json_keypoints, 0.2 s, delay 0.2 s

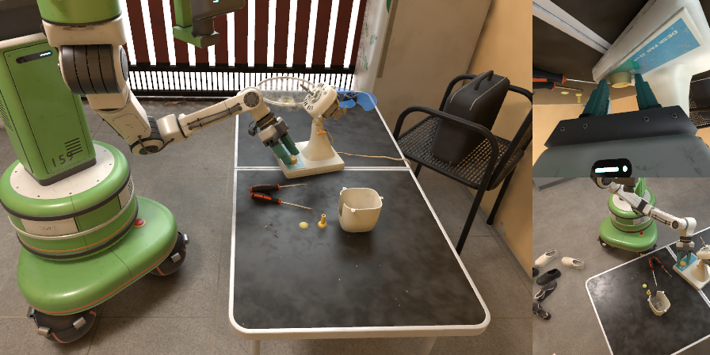R 452 517 554, 66 17 -73, -25 97 0, 46. Camera 1112 -351 1294, -52 60 -61, 73 68 3
{"arm": {"points": [372.7, 496.7, 641.7, 459.9, 485.3, 553.6, 443.1, 549.1, 553.4]}}

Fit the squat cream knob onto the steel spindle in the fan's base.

{"arm": {"points": [368.7, 494.7, 649.1, 457.9, 476.4, 561.3, 437.3, 554.0, 560.9]}}
